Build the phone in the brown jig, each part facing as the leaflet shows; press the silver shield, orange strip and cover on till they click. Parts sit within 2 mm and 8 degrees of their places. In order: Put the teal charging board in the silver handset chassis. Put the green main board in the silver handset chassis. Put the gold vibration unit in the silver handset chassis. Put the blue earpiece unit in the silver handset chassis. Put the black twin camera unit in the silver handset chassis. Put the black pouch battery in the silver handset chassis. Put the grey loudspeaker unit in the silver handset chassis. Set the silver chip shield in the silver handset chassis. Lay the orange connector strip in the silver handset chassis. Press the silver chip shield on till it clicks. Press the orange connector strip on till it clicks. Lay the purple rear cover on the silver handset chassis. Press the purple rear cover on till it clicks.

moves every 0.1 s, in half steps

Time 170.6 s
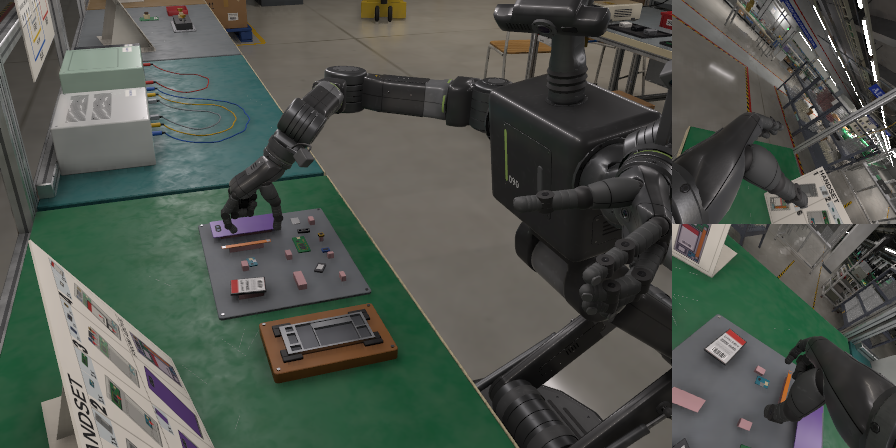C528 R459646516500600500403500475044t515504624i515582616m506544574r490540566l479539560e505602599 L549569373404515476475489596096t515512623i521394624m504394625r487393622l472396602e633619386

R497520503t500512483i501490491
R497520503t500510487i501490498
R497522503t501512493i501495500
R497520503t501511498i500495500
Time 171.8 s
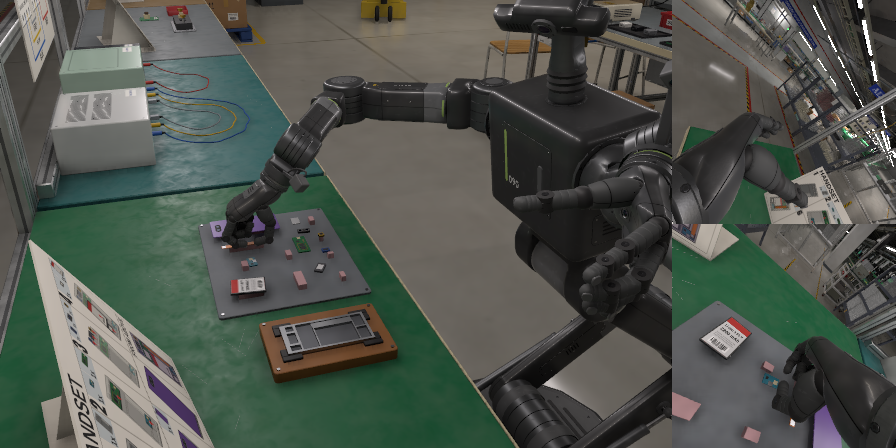C528 R457657516500600500403500475004t517532604i519560605m506543572r490540564l479539558e505608598 L549569373404515476475489596096t515512623i521394624m504394625r487393622l472396602e633619386

hold
R501498501
Rt500499501
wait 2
R501506501e499496499
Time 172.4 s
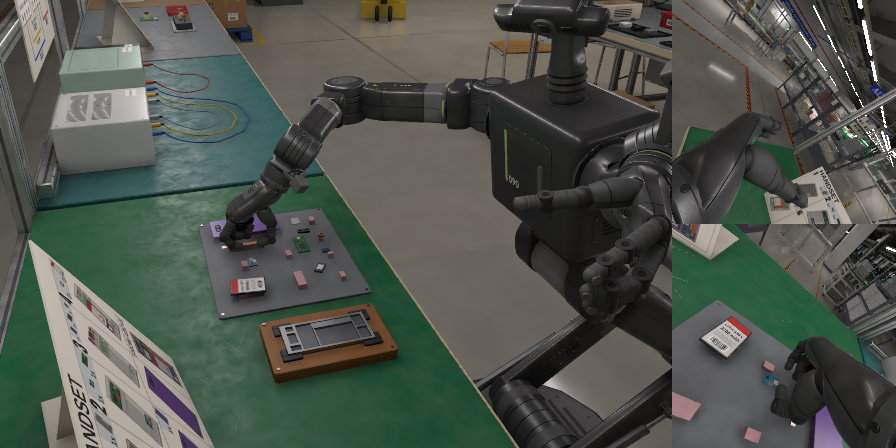C528 R457657516500600500403500475013t517527607i517567607m506543575r490540566l479539560e505609598 L549569373404515476475489596096t515512623i521394624m504394625r487393622l472396602e633619386

R501514501
R501526501
R500532503
R500532503
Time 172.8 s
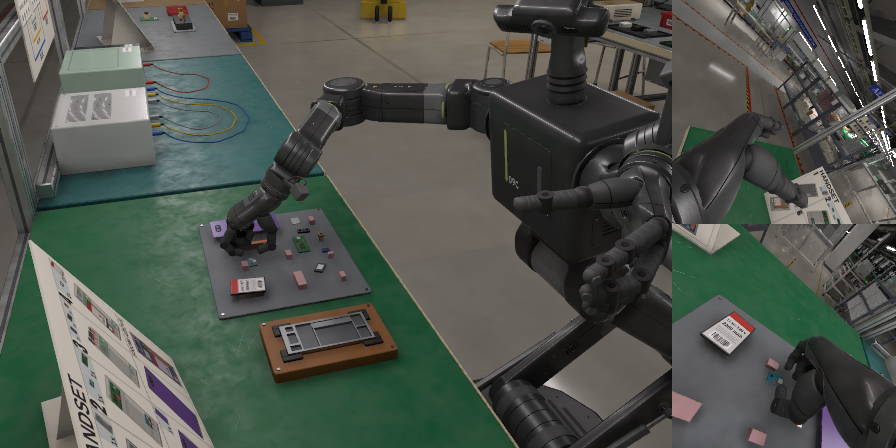C528 R457662515500600500403500475013t517527607i517567607m506543575r490540566l479539560e505610598 L549569373404515476475489596096t515512623i521394624m504394625r487393622l472396602e633620386

R500524503
R501512501
R501506501
hold
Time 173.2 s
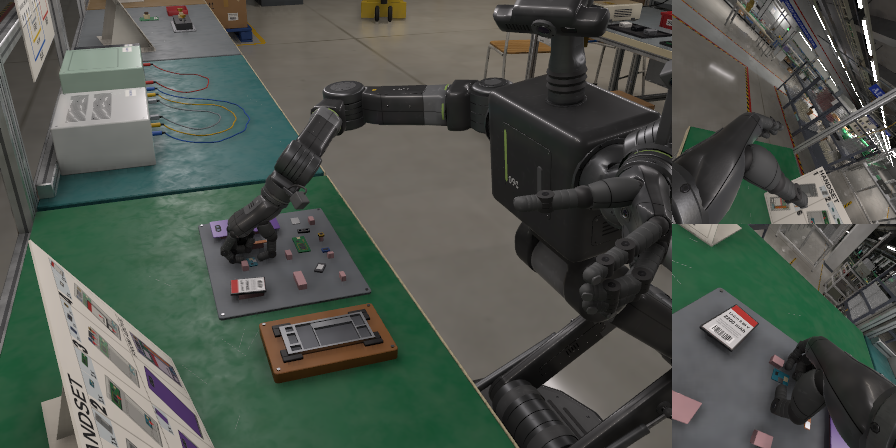C528 R457665516500600500403500475013t517527607i517567607m506543575r490540566l479539560e505612598 L549569373404515476475489596096t515512623i521394624m504394625r487393622l472396602e633619386

hold
Ri500500501
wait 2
R503500503t500505500i500495501
R503498503
Ri500495500
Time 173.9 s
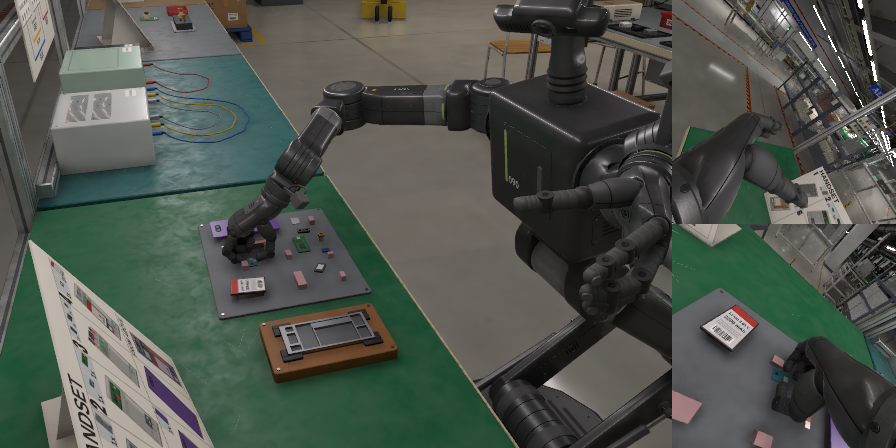C528 R457665516500600500403500475007t517531607i518563608m506543574r490540566l479539560e505612598 L549569373404515476475489596096t515512623i521394624m504394625r487393622l472396602e633620386

Rt500502500i500495500
Ri500495500
R501498501t500502500i500495500
Rt500500499i500498499m500500499l500500499
Rt500501498m500500497r500500497l500500498
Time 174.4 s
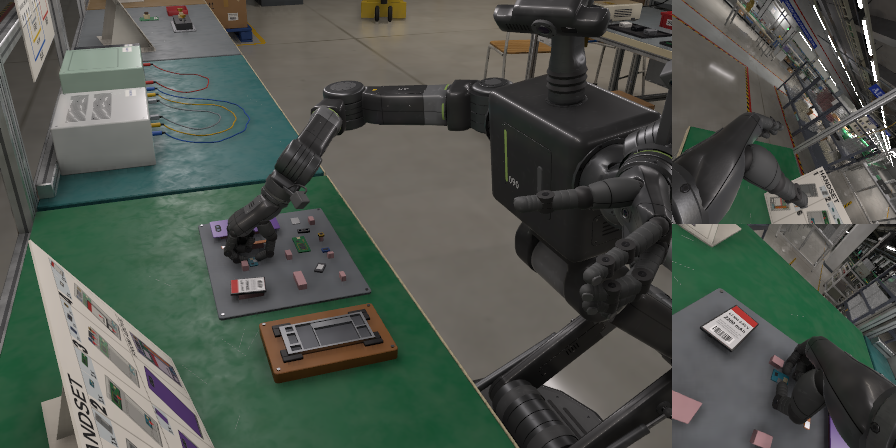C528 R457665516500600500403500475005t517531607i518559609m506543574r490540566l479539560e505612598 L549569373404515476475489596096t515512623i521394624m504394625r487393622l472396602e633620386

Rt501504498i501496498m500500497l501500497
Rm500500497r500500497
R501494501t500503499m500500497r500500497l501501498
R500488503
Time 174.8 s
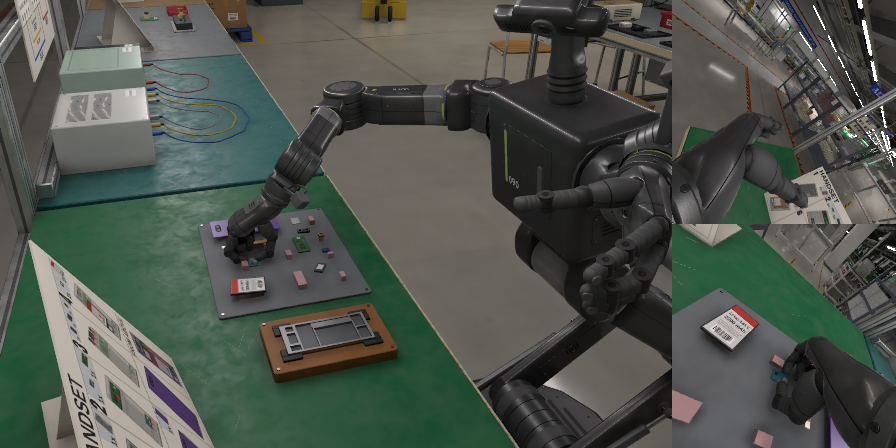C528 R457665516500600500403500475004t518532607i518559608m506543570r490540562l479539556e505612598 L549569373404515476475489596096t515512623i521394624m504394625r487393622l472396602e633620386

R500480503m500500498r500501498l500501498
R500472503
R503466503
R501464501
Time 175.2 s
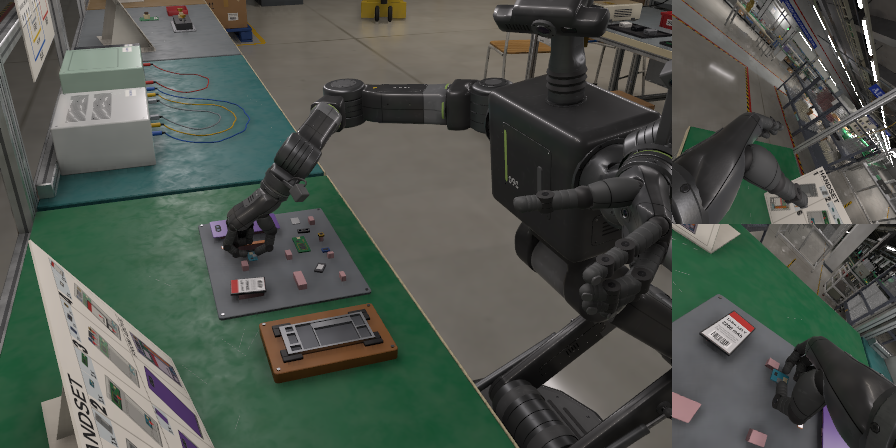C528 R457661516500600500403500475004t518532607i518559608m506543568r490541560l479540555e505610598 L549569373404515476475489596096t515512623i521394624m504394625r487393622l472396602e633619386

R501470501
R501478501
hold
hold
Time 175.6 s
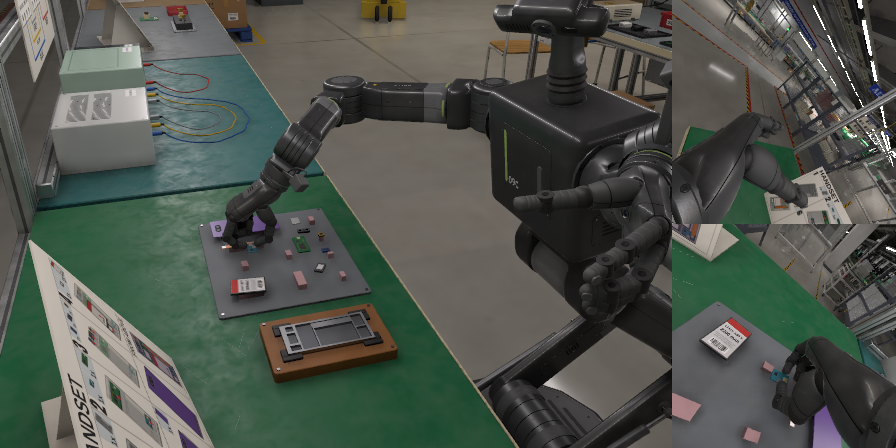C528 R457657515500600500403500475004t518532607i518559608m506543568r490541560l479540554e505608598 L549569373404515476475489596096t515512623i521394624m504394625r487393622l472396602e633619386

hold
R517496486e496492490
R537496469500500503500
R563496441501500504500
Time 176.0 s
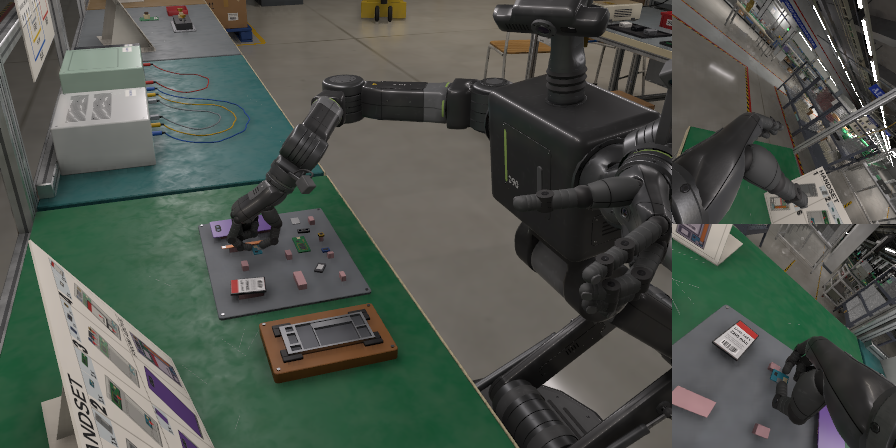C528 R460656513499600500403499475004t518532607i518559608m506543568r490541560l479540554e504607597 L549569373404515476475489596096t515512623i521394624m504394625r487393622l472396602e633619386

R581498425501502504500
R591498413501502504500e480500420
R594496413501502507500e483498412
R594496413501502507500e487496403
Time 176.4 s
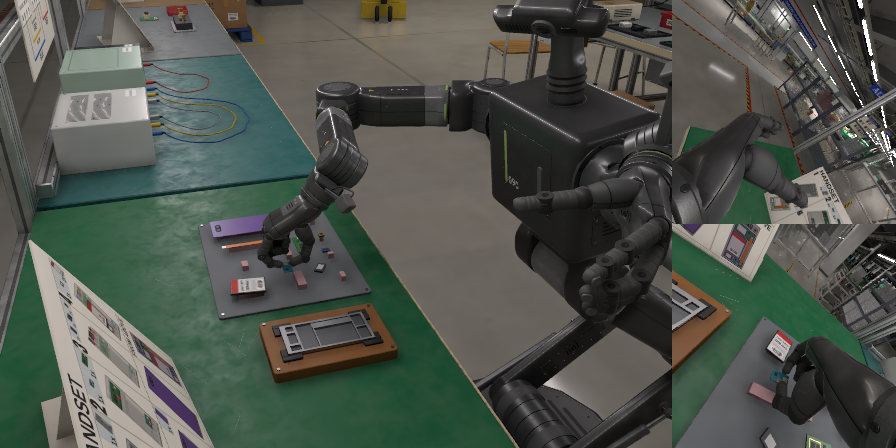C528 R475656498496600501403496476004t518532607i518559608m506543568r490541560l479540554e501608583 L549569373404515476474489596096t515512623i521394624m504394625r487393622l472396602e633619386

R592494414501502507500
R592496414503502506500
R592496414503502506500
R591498413501502504500e516502379
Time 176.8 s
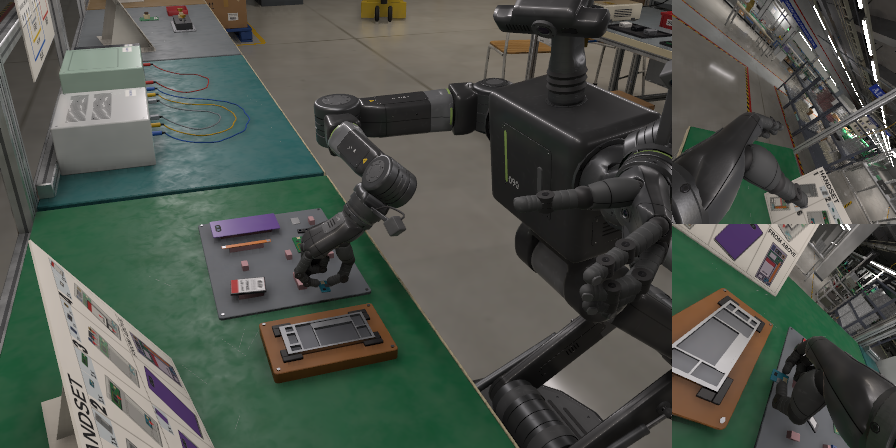C528 R495656479491600503403492477004t518532607i518559608m506543568r490541560l479540554e500608563 L549569373404515476474489596096t515512623i521394624m504394625r487393622l472396602e633619386

R585500413501502504500e523500381
R565502426501500504500e525500400
R540506443e523504427
R518504467500500503500
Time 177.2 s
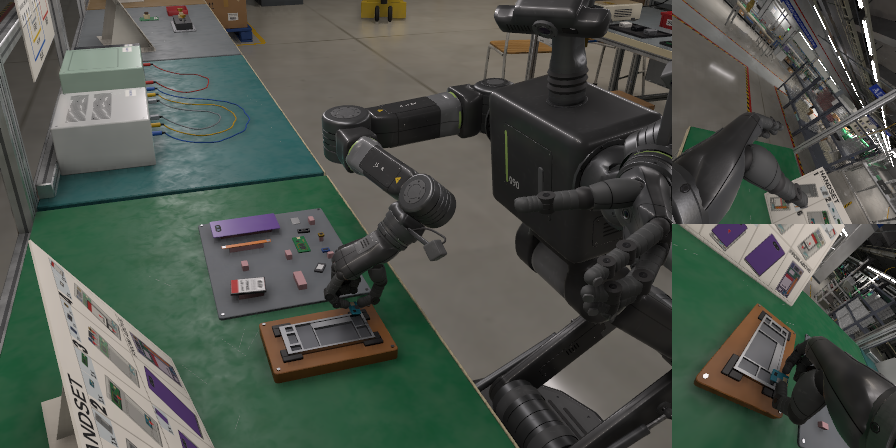C528 R506657465489599504403490478004t518532607i518559608m506543568r490541560l479540554e505608544 L549569373404515476474489596096t515512623i521394624m504394625r487393622l472396602e633619386

R509504483
R503500494
hold
hold
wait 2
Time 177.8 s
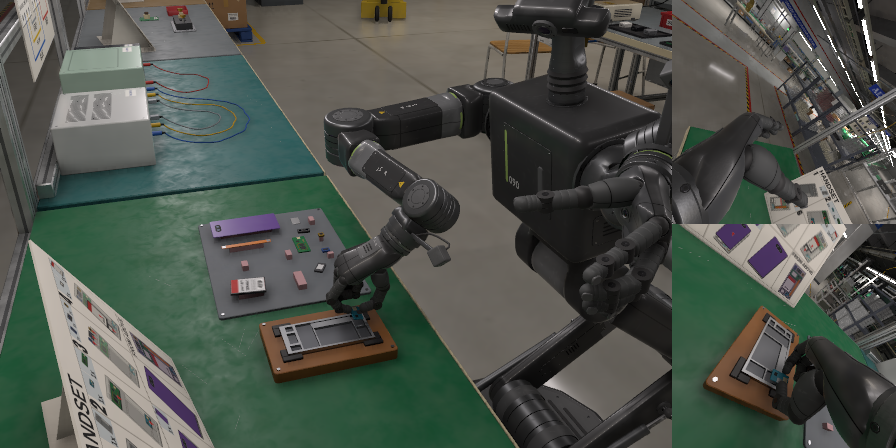C528 R506657464488599504403489478004t518532607i518559608m506543568r490541560l479540554e506609541 L549569373404515476475489596096t515512623i521394624m504394625r487393622l472396602e633619386

R501500501
R500504500
R501508499
R500508497
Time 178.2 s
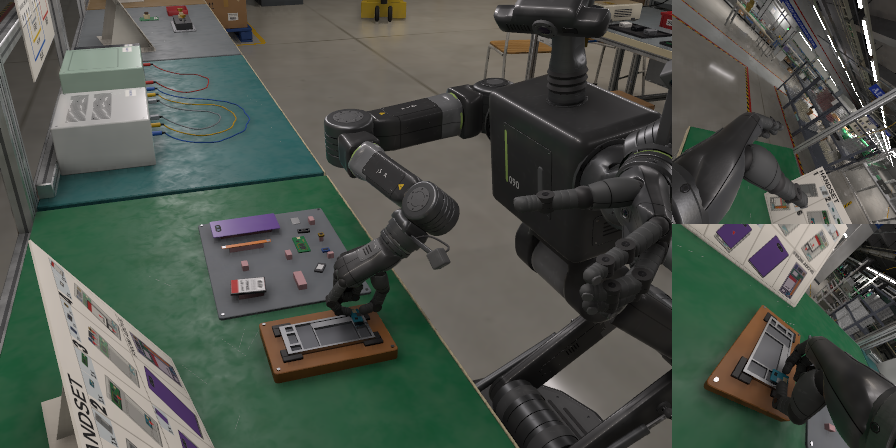C528 R506658463488599504403489478004t518532607i518559608m506543568r490541560l479540554e506609541 L549569373404515476475489596096t515512623i521394624m504394625r487393622l472396602e633619386

R501506499499500501500
hold
R506500500
R506500500499500499500
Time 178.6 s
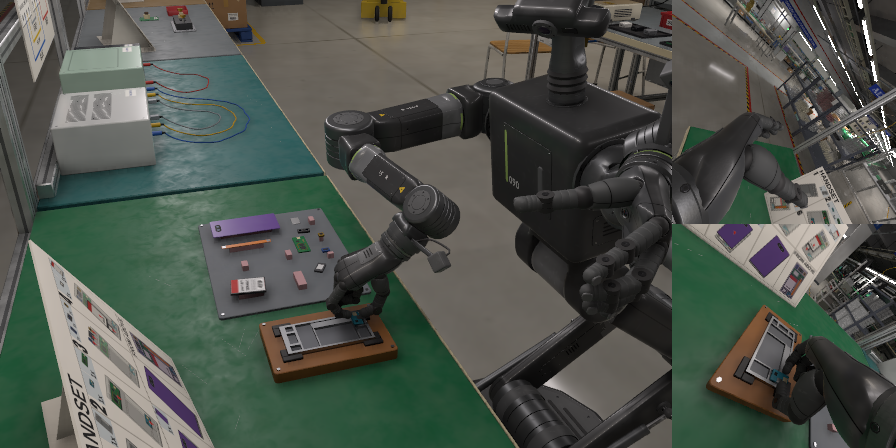C528 R506659463488599503403488478004t518532607i518559608m506543568r490541560l479540554e506610541 L549569373404515476475489596096t515512623i521394624m504394625r487393622l472396602e633619386

R507500499500500497500
R504498499502500496500
hold
hold
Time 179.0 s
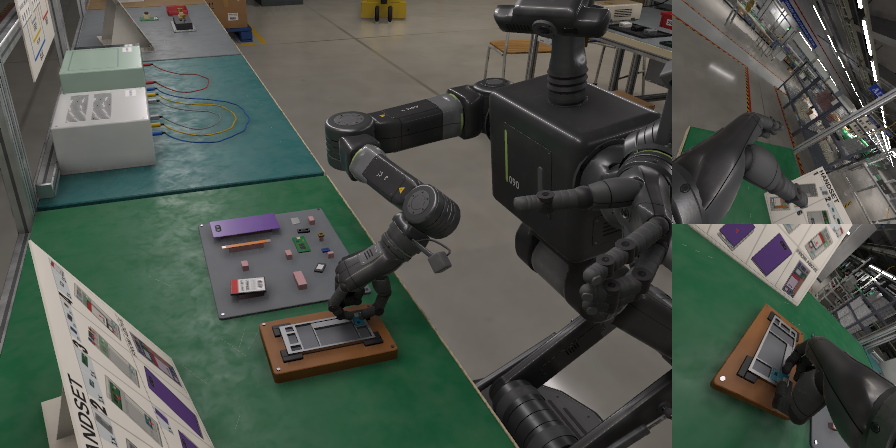C528 R507659462490599504403491478004t518532607i518559609m506543568r490541560l479540554e506610540 L549569373404515476475489596096t515512623i521394624m504394625r487393622l472396602e633619386

hold
Rt500501499i500498499
Rt500500499i500499500
Rt500499500i500501500
Rt500498500i500502500
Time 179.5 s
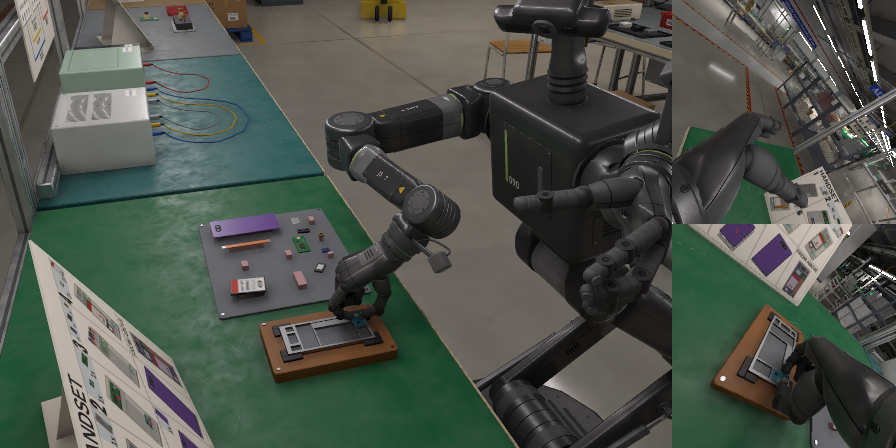C528 R507659462490599504403491478005t518531607i518560609m506543568r490541560l479540554e506610540 L549569373404515476475489596096t515512623i521394624m504394625r487393622l472396602e633619386

Rt500497501i500503500
Rt500498500i499505500m500500503r500500502l500500502
Ri499503499m500500504
Rm500500504r500500502
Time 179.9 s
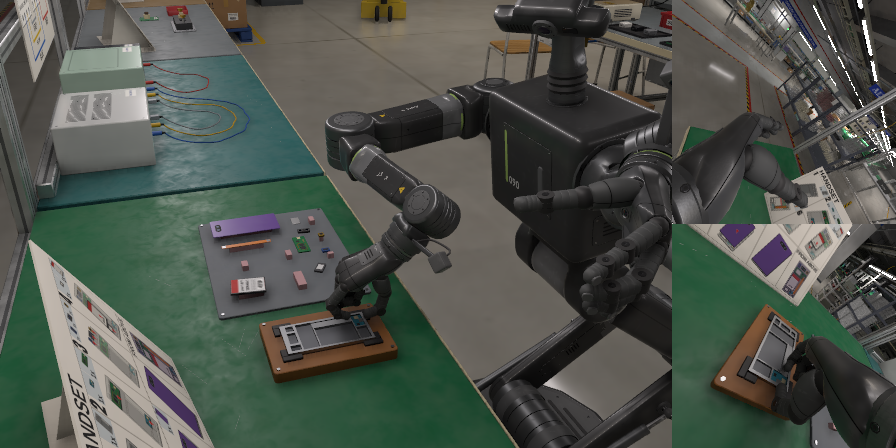C528 R507659462490599504403491478010t518529607i517564608m506543571r490541562l478540556e506610540 L549569373404515476475489596096t515512623i521394624m504394625r487393622l472396602e633619386

R500494503r500500502l500500502
R500486503m500500502r500500502
R500478508497498497500r500500502
R497472517496496493500r500500502l500500501
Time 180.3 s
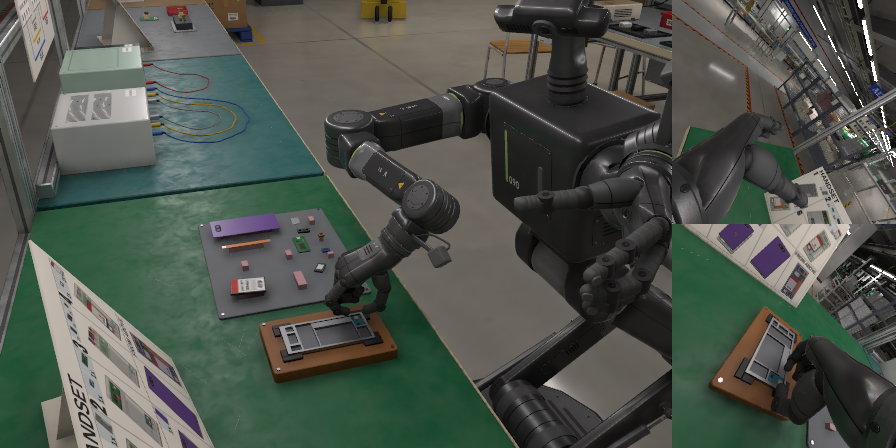C528 R507657463490600503403491477010t518529607i517565608m506543574r490541565l478540558e506610541 L549569373404515476475489596096t515512623i521394624m504394625r487393622l472396602e633619386

R493472525496492490500
R492478527497492491500l500499501
R493486525499494493500
R497492517l501499501
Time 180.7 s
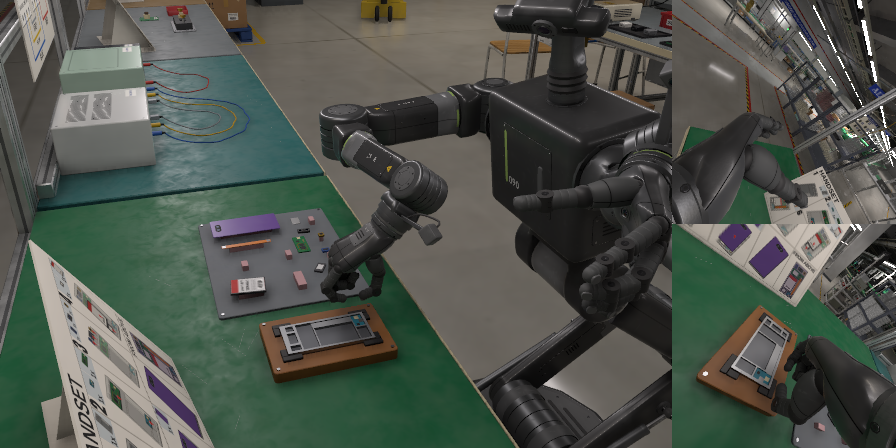C528 R505653467496600501404496473010t518529607i517565608m506543574r490541566l478539559e504608548 L549569373404515476475489596096t515512623i521394624m504394625r487393622l472396602e633619386

R500496508500498497500
hold
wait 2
Rt504502501i500503501m500501502
Rt525515502i498519509m499500514r500499507l500500501
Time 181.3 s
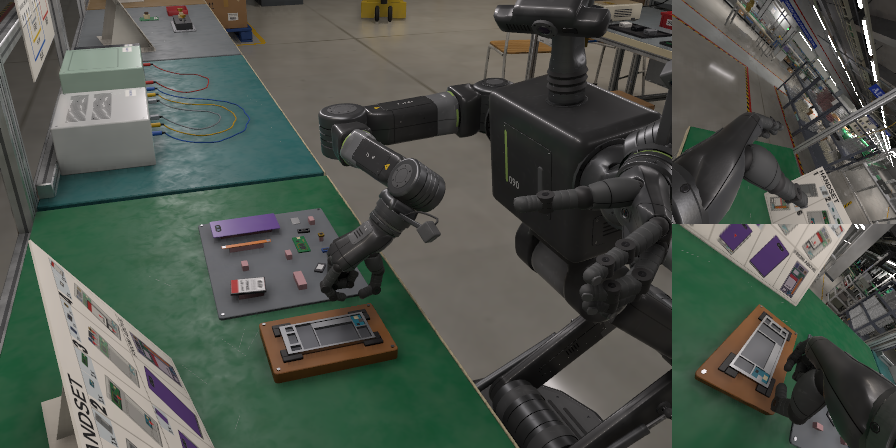C528 R505653467497600501404497473010t519529607i517565608m506543574r490541566l479539560e503609549 L549569373404515476475489596096t515512623i521394624m504394625r487393622l472396602e633619386

Rt542532495i498547508m498528545r498507532l499500514
Rt541547481i507564493m498580544r494547553l492521540
Rt520553470i510553481m499600513r490591531l482564536
Rt497544471i508525486m500573485r492588500l480577510
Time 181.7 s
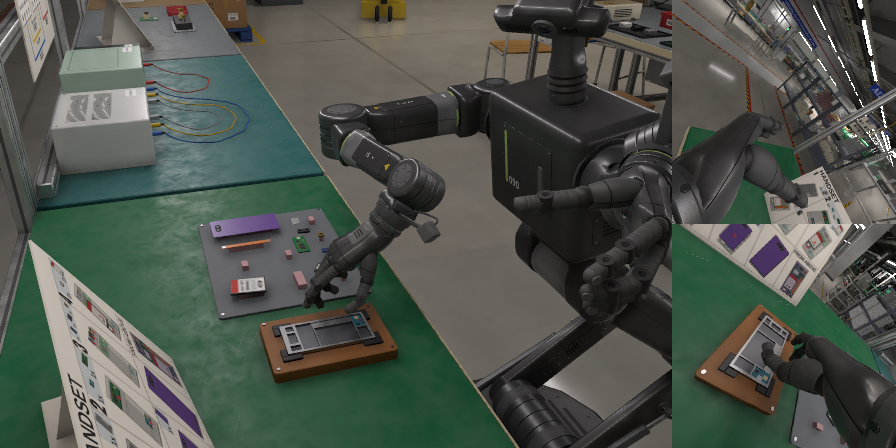C528 R505653467497600501404497473029t566568598i520625612m504598627r485567616l476549592e503609549 L549569373404515476475489596096t515512623i521394624m504394625r487393622l472396602e633619386

Rt487527482i505509492r500550482l488555487
Rt493510491i501499501m500506495l498520488
Rt497495504i495479517m500481511r503494504
Rt495479512i491446528m500433515r503456516l503480512
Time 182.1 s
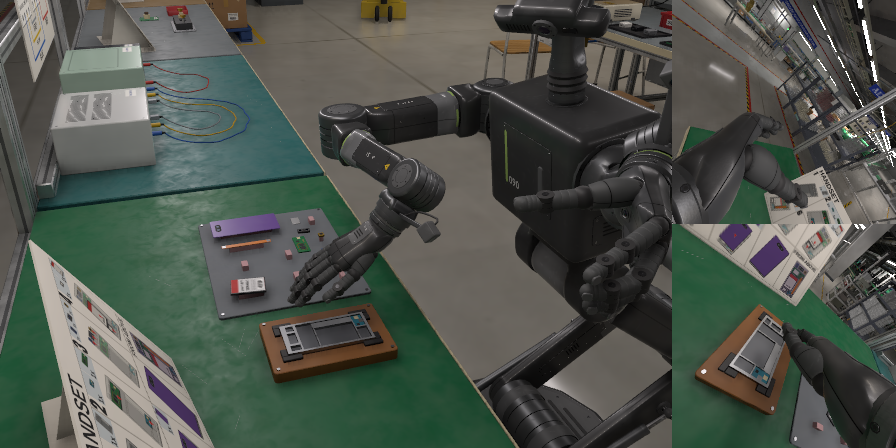C528 R505653467497600501404497473021t558601575i524634607m504642612r483636606l459618590e503609549 L549569373404515476475489596096t515512623i521394624m504394625r487393622l472396602e633619386

Rt485465513i492422520m501405482r505414496l510443510
Rt473457503i498433506m502426456r506418458l517426479
Rt473463495i501463497m501468458r505455447l513448457
Rt481476496m501494481r502490467l509482463
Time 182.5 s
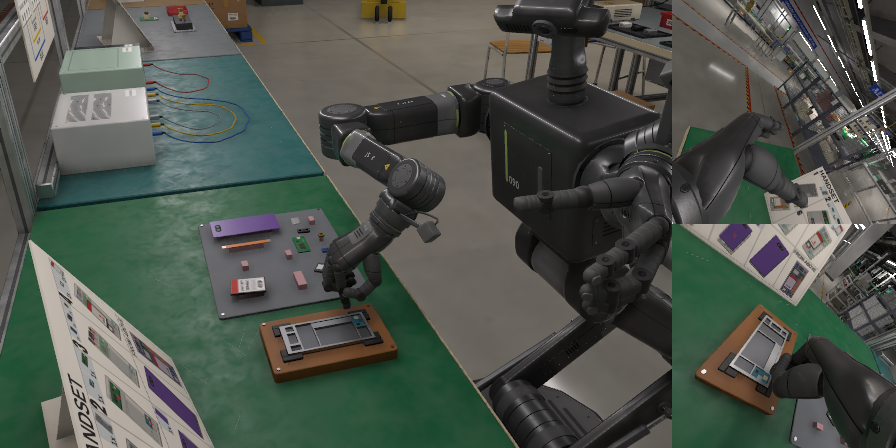C528 R505653467497600501404497473000t532556585i517553626m506544583r490541576l475540576e503609549 L549569373404515476475489596096t515512623i521394624m504394625r487393622l472396602e633619386

Rt490489499i500496499m501498493
Rt496498498i500497499m501500495l501500496
R497494514499500501500t497499498i500497499m500500497
R492488532497500506500t499499498
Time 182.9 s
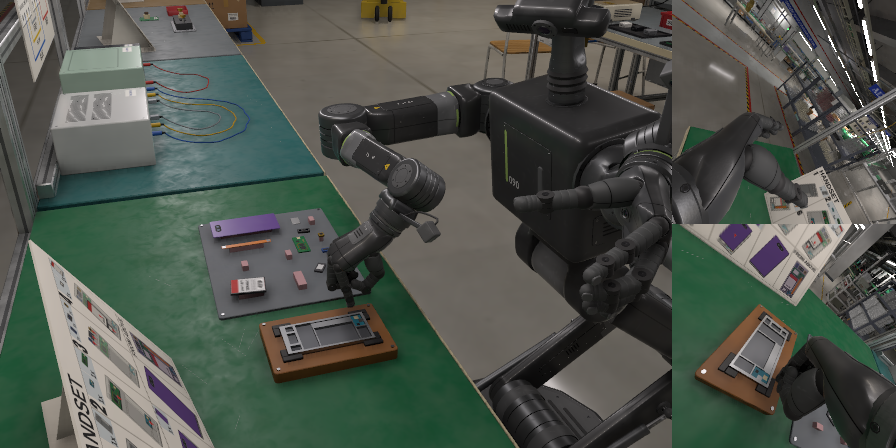C528 R505653468497600501404497473000t522545582i517548625m506543575r490540566l478538560e503609549 L549569373404515476475489596096t515512623i521394624m504394625r487393622l472396602e633619386

R482486560494500511500t499499499e486488559
R471490587494498517500e484488589
R463496608494498520500e486492611
R462502615494498520500e494500617
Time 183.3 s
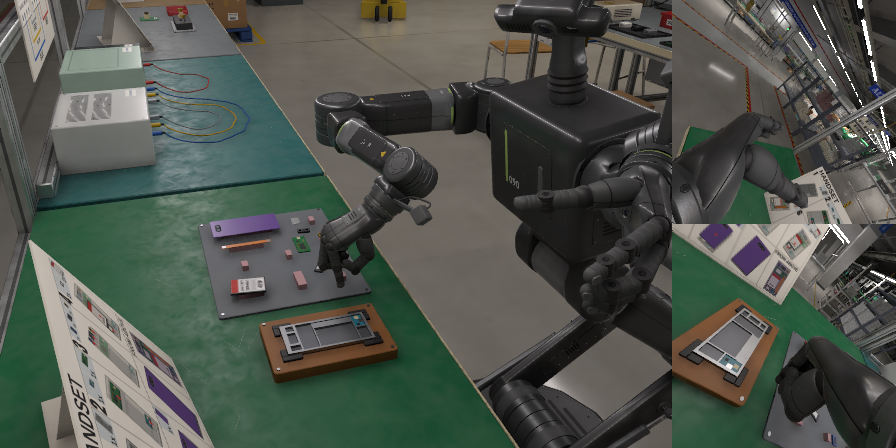C528 R501652479489599498405489472000t521544581i517547624m506543574r490540566l478538560e500607565 L549569373404515476475489596096t515512623i521394624m504394625r487393622l472396602e633619386

R463504616494498520500e502502626
R463506613494498520500e512504628
R463506613494500522500e522506630
R465508615494500522500e535508631
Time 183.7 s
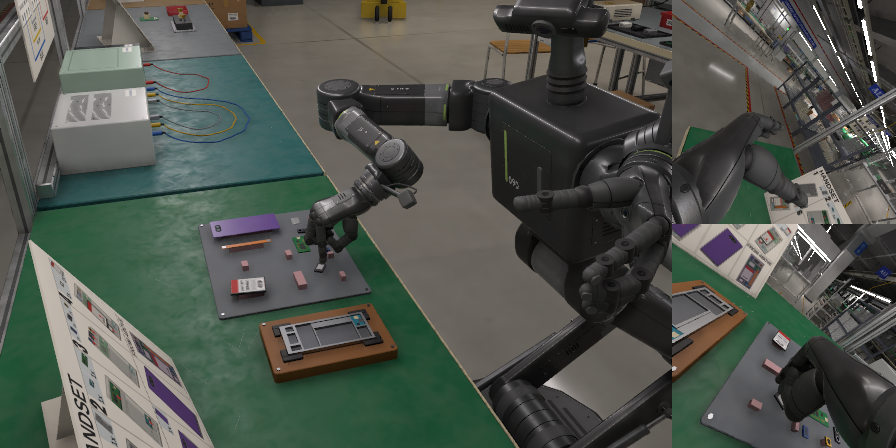C528 R492653503474596492408473472000t521544581i517547624m506543575r490540566l478538560e502608589 L549569373404515476475489596096t515512623i521394624m504394625r487393622l472396602e633619386

R465508615492498521500e549506638
R463508613494498520500e561506640
R466506605494498517500e569506621
R473504585495500515500e563504597
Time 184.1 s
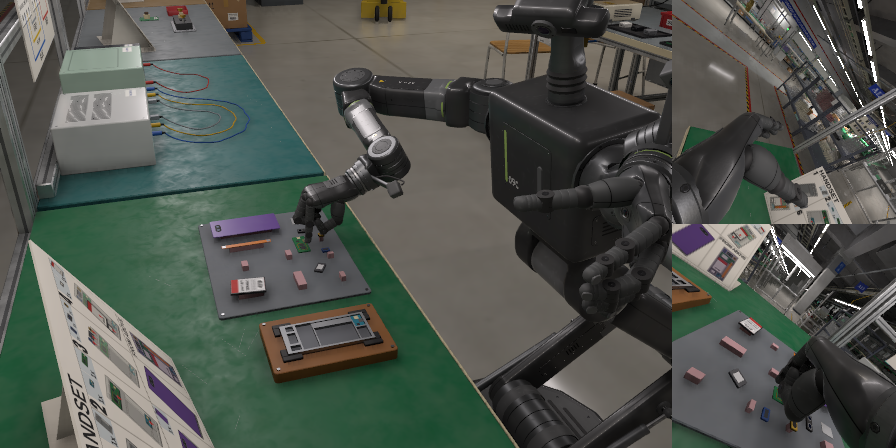C528 R484654524462592488413460473000t521544581i517547624m506543575r490540566l478538560e513609615 L549569373404515476475489596096t515512623i521394624m504394625r487393622l472396602e633620386

R482502560497500511500
R487502536498500507500
R494502520498500504500
R497500508
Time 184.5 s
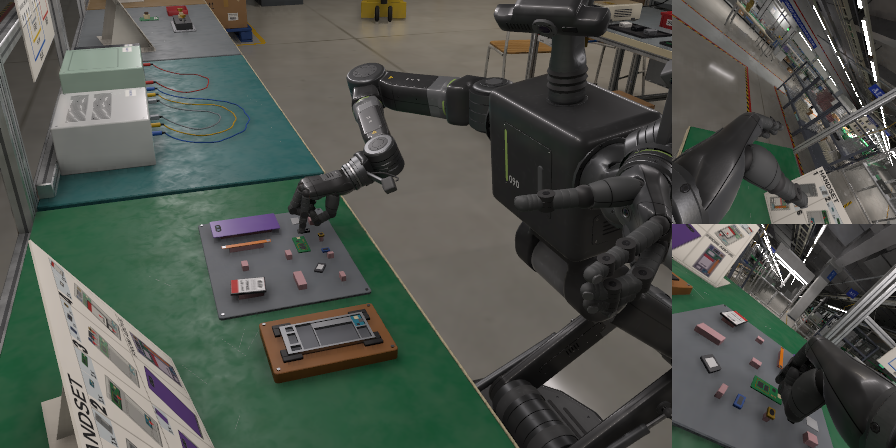C528 R481655532457589486415454473000t521544581i517547624m506543575r490540566l478538560e520609624 L549569373404515476475489596096t515512623i521394624m504394625r487393622l472396602e633620386

hold
hold
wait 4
R497500500
hold
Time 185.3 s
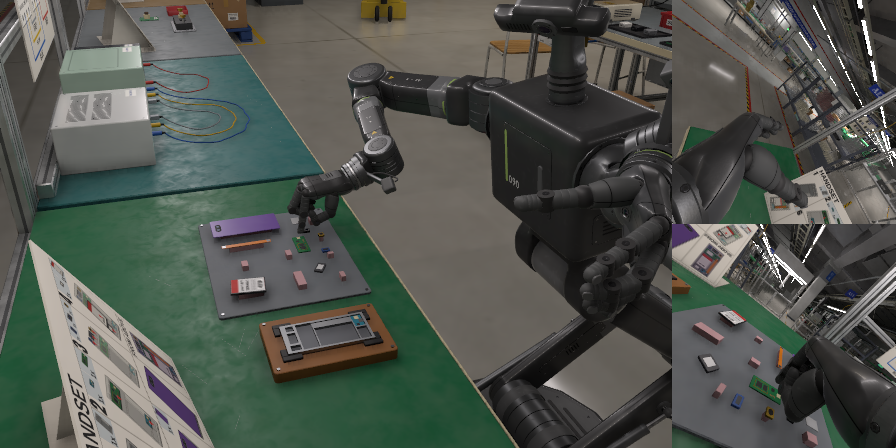C528 R481655532456589486415454473000t521544581i517547624m506543575r490540566l478538560e520609624 L549569373404515476475489596096t515512623i521394624m504394625r487393622l472396602e633619386

hold
R501498501
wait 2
R501510499
R503524497
R503532497
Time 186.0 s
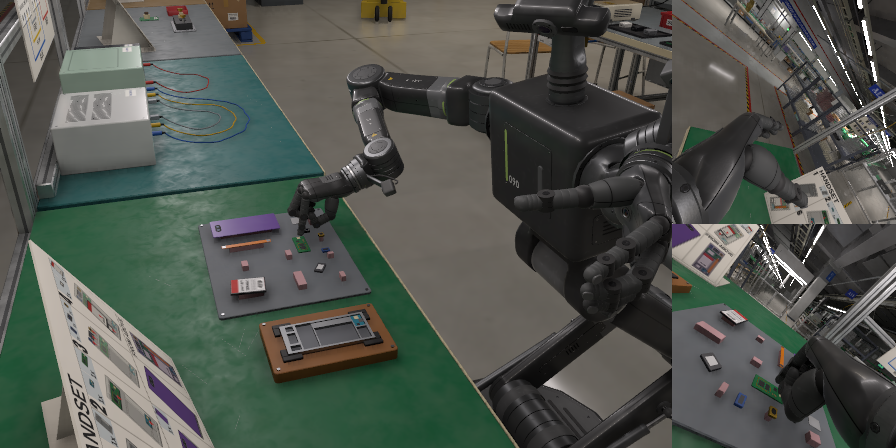C528 R481657532456589486415454473000t521544581i517547624m506543575r490540566l478538560e519611624 L549569373404515476475489596096t515512623i521394624m504394625r487393622l472396602e633619386

R501528501501502499500
R501518501
hold
R504502496
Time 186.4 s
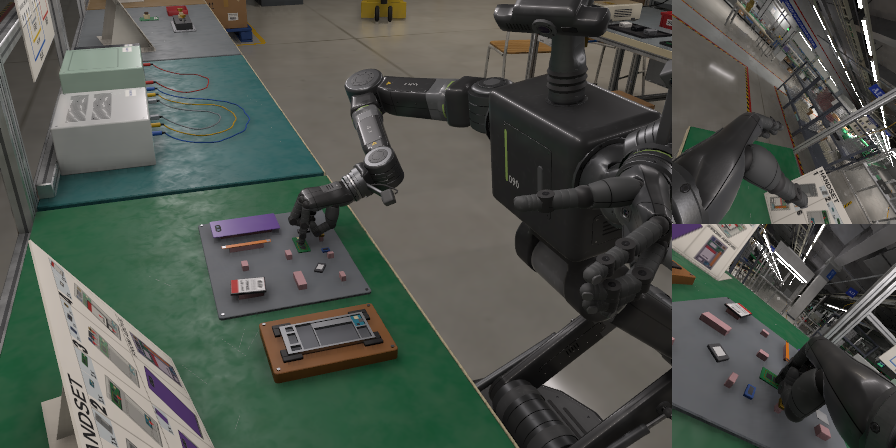C528 R481661532457589487415455474000t521544581i517547624m506543575r490540566l478538560e519613623 L549569373404515476475489596096t515512623i521394624m504394625r487393622l472396602e633619386

R507500493
R516500488i500501500
R519500485
R516500488i500502501e486500483
